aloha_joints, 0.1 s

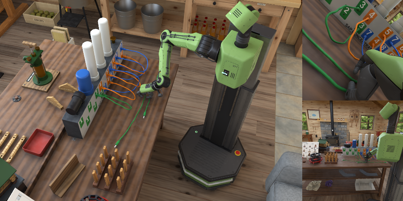R joints -46 60 120 -80 108, 233 -480 802, -7 -14 -99, 39 -91 10, 11, tips 17 28 107, 17 66 108, 6 42 71, -10 41 64. Torso joints 726. Base. Camera 1324 284 2345, -54 -35 -76, -55 84 0
[-0.801, 1.056, 2.102, -1.401, 1.891, 0.12, 0.017, 0.028, 0.107, 0.017, 0.066, 0.108, 0.006, 0.042, 0.071, -0.010, 0.041, 0.064, 0.726, 0.000, 0.000, 0.000]

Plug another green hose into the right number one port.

[-0.801, 1.055, 2.102, -1.401, 1.890, 0.17, 0.017, 0.024, 0.107, 0.017, 0.068, 0.108, 0.006, 0.043, 0.074, -0.010, 0.041, 0.066, 0.726, 0.000, 0.000, 0.000]
